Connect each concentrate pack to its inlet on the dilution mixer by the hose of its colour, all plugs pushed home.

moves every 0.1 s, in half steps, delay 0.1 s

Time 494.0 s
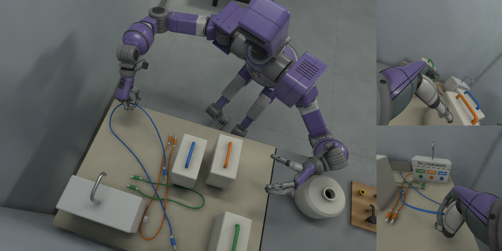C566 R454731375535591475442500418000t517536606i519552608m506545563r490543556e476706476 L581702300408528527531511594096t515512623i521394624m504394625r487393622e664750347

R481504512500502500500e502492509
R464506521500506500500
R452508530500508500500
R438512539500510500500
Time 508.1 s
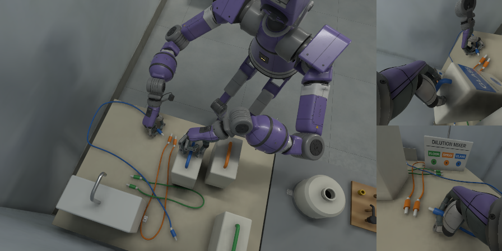C566 R479764360535590472437500422005t517532606i518561608m506543574r490540566e498722465 L512709319475584452595512471031t514476624i524430625m506430625r490460566e614699322

Rt501508496i501493495m500500498r500500498 Lt503488498i499503499m500506498r500500497
Rt502517492i503488492m500500497r500500497 Lt503487497i499505499
Rt502517492i503486492m500500497 Lt503490498i500504500r500500497
Rt502517492i503484492m500500497r500500497 Lt502499500m500499500r500500497
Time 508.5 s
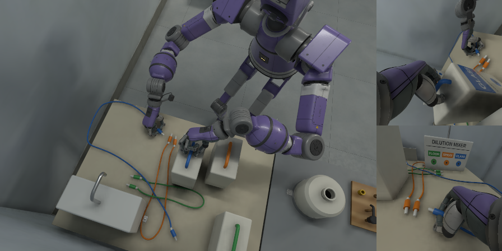C566 R479764360535590472437500422002t517534605i520559607m506543572r490540564e498723464 L512710319474584452595513470017t515466622i523432624m506436623r490460564e614699322

R500498498i502484491m500500497r500500497 L503516495t500504502i501501501m500497501
R498494500m500500497 Lt499512503i501497502m500494502r500500504
R498488500497502497500i504483490m500500497r500500497 Lt499514503
R498482500494504492500 Lt500515502i502497501
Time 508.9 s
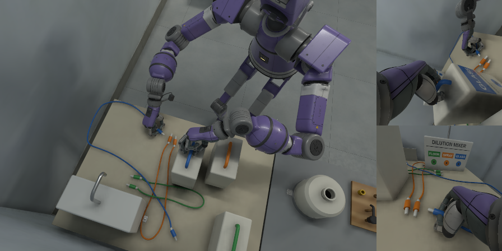C566 R479763360535590472437500422002t517534606i518559608m506543568r490540561e497722465 L512709319473584453595513470021t514468623i523432625m506432625r490460564e614699322

R498478502491506488500t503516491m500500497r500501497 Lt501513502i502496501
R493474503487506485500 Lt502512502
R495478503489506487500m500500497r500501498 Lt503511502i502496501
R496484501492504490500 Lt504510501
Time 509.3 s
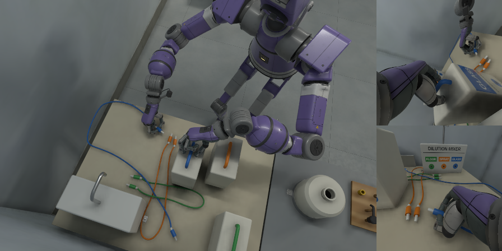C566 R478758360541584464434500425002t517534606i518559608m507543565r490541558e497722468 L512709319474584452595513470029t513475624i523432625m506430625r490460566e614699322

R498490500495502493500 Li502495501
Rm500501499r500501499 Lt505510501
hold
R500502498 Lt506508501i502494501
